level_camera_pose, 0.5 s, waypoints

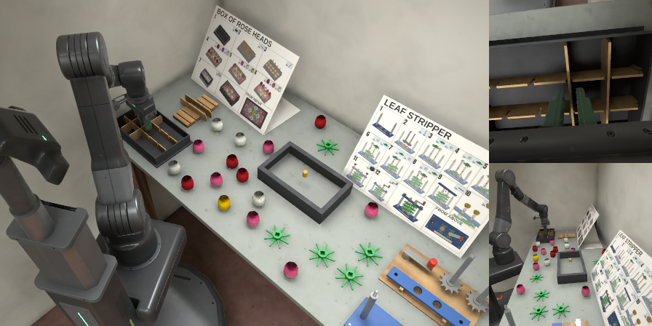R -350 1110 1102, 0 100 0, -71 0 70, 16. Base. Camera 1151, 0 77 64, 100 0 0
R412778525500600500429500570016 B500500500

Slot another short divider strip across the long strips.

R415766527500600500450500586016
